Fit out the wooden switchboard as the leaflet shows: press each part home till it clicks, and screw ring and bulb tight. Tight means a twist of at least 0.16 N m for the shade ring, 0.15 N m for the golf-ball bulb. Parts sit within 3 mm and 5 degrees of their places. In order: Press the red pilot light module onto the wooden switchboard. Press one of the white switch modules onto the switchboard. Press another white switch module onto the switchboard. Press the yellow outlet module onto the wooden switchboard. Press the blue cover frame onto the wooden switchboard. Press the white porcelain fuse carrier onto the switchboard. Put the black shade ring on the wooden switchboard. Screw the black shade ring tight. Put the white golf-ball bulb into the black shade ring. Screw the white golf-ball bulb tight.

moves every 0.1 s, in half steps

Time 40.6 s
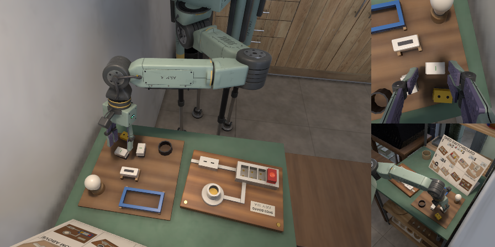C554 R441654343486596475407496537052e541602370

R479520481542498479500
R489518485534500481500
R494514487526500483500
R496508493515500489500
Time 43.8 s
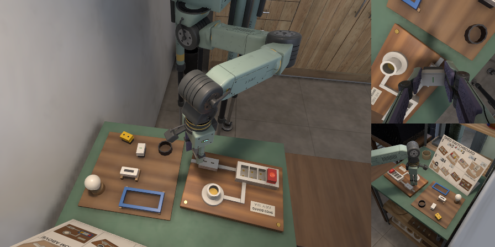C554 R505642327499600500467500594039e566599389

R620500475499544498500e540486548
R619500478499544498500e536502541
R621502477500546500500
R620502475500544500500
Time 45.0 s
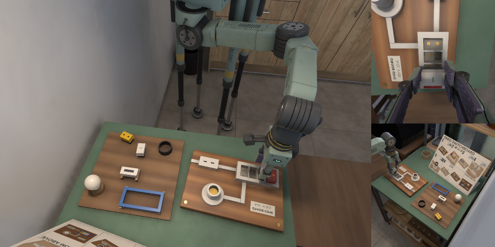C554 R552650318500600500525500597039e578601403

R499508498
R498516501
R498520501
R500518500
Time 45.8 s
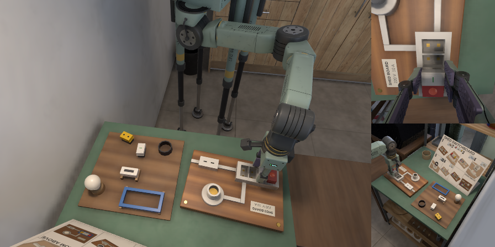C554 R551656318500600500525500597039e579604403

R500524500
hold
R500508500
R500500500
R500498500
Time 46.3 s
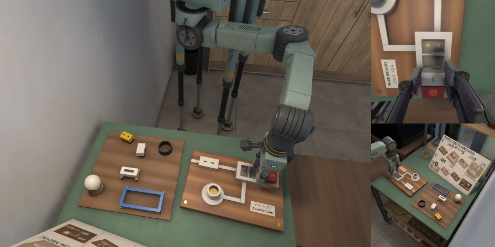C554 R551656318500600500525500597039e579605404

hold
hold
R500498500500500500513
hold
hold
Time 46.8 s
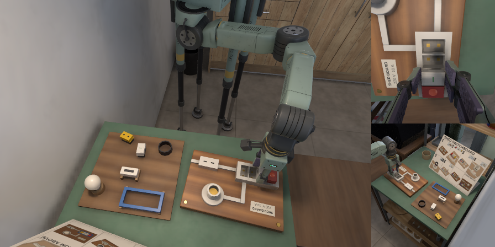C554 R551656318500600500525500597045e579605404

hold
R500500500
hold
R496486501498500501500
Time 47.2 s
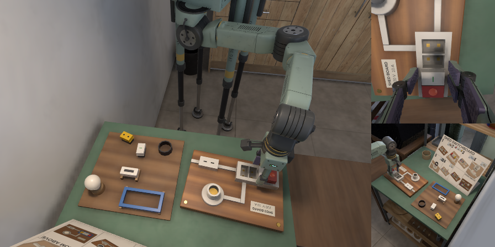C554 R551656318500600500525500597052e579605403

R489464504496498499500
R464456511485498498500
R424464524467496496500
R396484535457494497500
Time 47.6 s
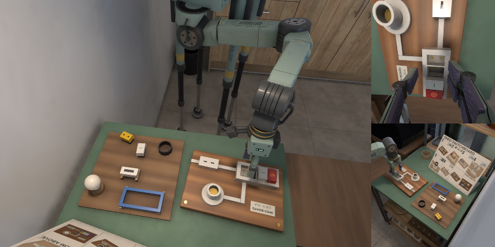C554 R540648322503599483522516596052e581601409

R387496540455494497500
R382502539458494500500
R379504542468494506500
R381504541480496510500e488504474
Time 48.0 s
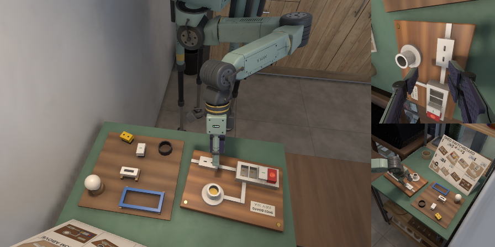C554 R515649330503590457518542589052e583598414

R379506542492498513500
R379506542499498517500
R381506541503496518500
R383506541503498518500
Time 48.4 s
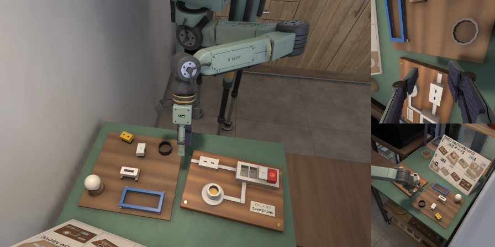C554 R489650339494589456510545589052e577598402

R380506544503498518500
R383506541505498517500
R381508541509498516500
R394514529519498509500
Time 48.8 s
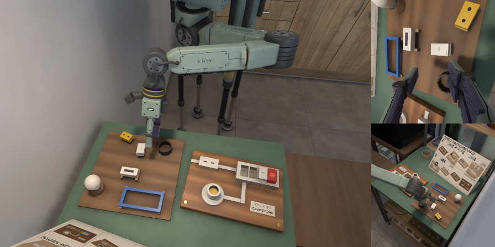C554 R463651348485590460504541591052e564598387

R423518509532498496500
R453520491542498487500
R476520484545500482500
R488518483539502484500
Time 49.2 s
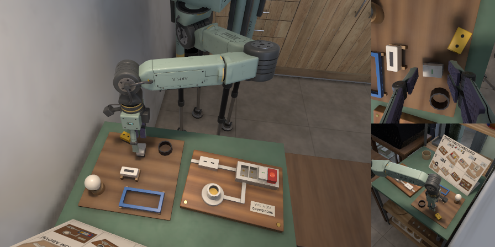C554 R454656346495599489505511599052e547598374

R493514485529500487500
R496508493517500493500
R499502496507500496500
R500500500
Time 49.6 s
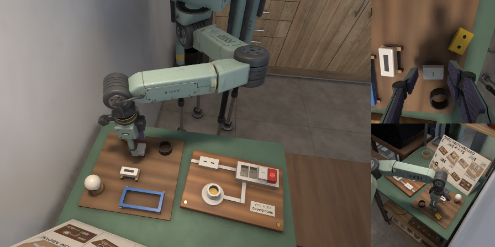C554 R453657344500600501506499600052e540599370

R500500500
R500500500498500501500
hold
hold
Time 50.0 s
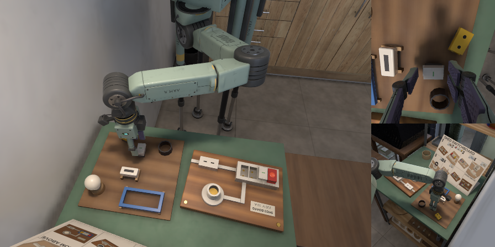C554 R453657344500600500506500600052e540599371

R500512500
R502522499
R502526499
R501522502500502500460
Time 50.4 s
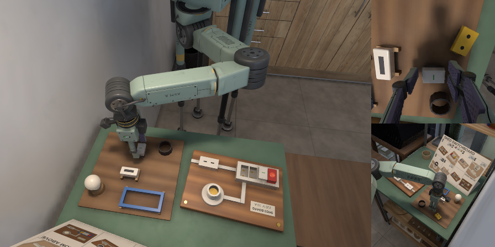C554 R454661344500600500506500600052e540601370

R501514502500502500460
R500504500500500500460
R500500500500500500460
R500500500500500500460
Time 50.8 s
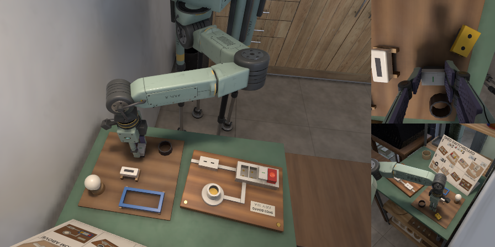C554 R454662344500600500507500600039e540602370

hold
hold
hold
R500496500
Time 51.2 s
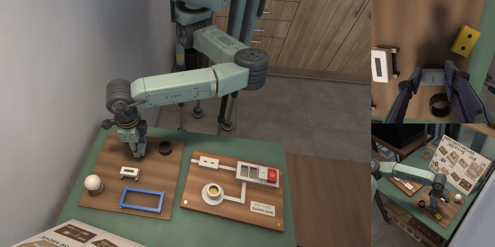C554 R454662344500600500506500600039e540602370

R504472499
R510442497
R534420489500502500500
R564416482500504500500
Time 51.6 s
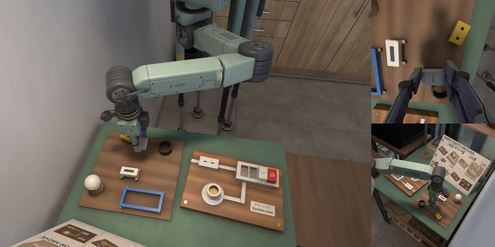C554 R459649343500600500507500600039e542597372

R594434473500506500500
R614462469502506499500e572504543
R621486466502506499500
R623498466499508498500
